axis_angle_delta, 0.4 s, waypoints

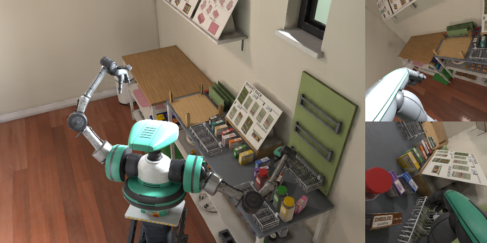R 370 -649 182, 25 -35 -90, 81 58 0, 73, tips 15 3 125, 21 91 126, 4 90 125, -13 91 122, -27 93 108. L 393 267 577, 0 0 -100, -100 0 0, 96, tips 15 12 123, 21 -106 124, 4 -106 125, -13 -107 122, -28 -104 102. Base. Camera -1122 -465 1543, 77 21 -60, 23 -97 -4

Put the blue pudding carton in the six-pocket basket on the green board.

right position: -1.4 2.1 0.2; rotation: 0.82 0.50 0.27 0.5; gripper: 7.3; thumb: 0.0 0.0 0.0; index: 0.0 0.0 0.0; ring: 0.0 0.0 0.0; little: 0.0 0.0 0.0
left position: 0.0 0.0 0.0
base: 0.0 0.0 0.0
